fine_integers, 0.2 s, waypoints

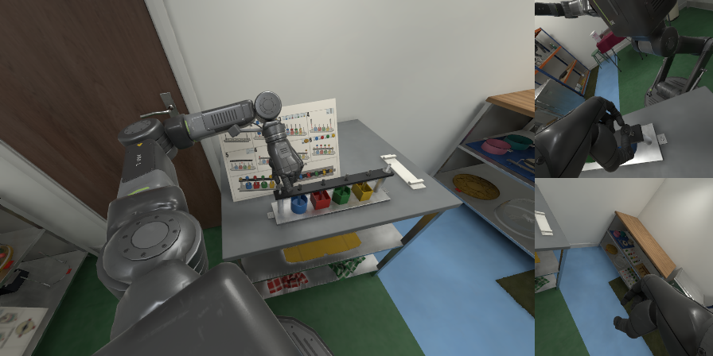R 474 -370 323, 0 0 -100, 100 0 0, 12, tips 14 28 125, 15 66 126, 6 43 74, -10 41 66, -22 39 60. L 331 328 130, -4 1 -100, 24 97 0, 8, tips 17 -30 107, 18 -62 108, 7 -45 64, -10 -43 57, -22 -41 52. Base. Head 50 41. Camera 96 65 520, 42 58 -70, 76 -64 -8
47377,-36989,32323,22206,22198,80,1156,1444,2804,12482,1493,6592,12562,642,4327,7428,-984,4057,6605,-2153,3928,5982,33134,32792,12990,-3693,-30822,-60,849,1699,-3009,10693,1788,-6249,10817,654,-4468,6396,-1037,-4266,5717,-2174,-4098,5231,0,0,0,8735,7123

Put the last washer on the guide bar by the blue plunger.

47384,-36947,32336,22206,22198,78,1170,1453,2793,12484,1478,6569,12555,634,4327,7409,-986,4062,6602,-2099,3912,5914,33038,32829,11317,-3699,-30829,-51,0,1670,-3339,10536,1867,-5785,10614,654,-4471,6388,-1065,-4206,5771,-2106,-4013,5304,27,-24,1,8716,7124
